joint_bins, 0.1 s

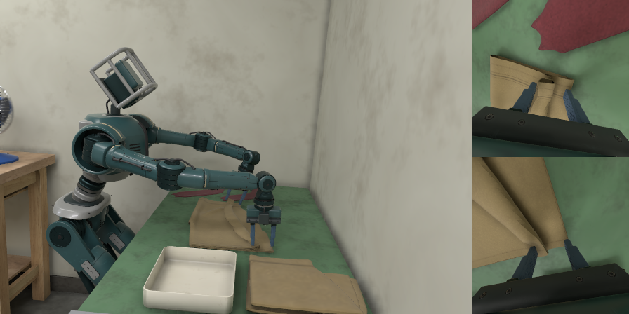R joints 82 27 -82 42 -99 85 -75, 638 -296 33, 5 0 -100, 100 0 5, 54. L joints 83 20 -88 61 96 -99 -49, 521 135 34, -31 -1 -95, 95 0 -31, 54. Torso joints 296. Base. Camera 559 -1478 551, -3 98 -20, 100 4 7

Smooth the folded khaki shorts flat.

128 131 128 134 127 125 131 124 127 134 128 141 123 136 134 124 128 128 128 128
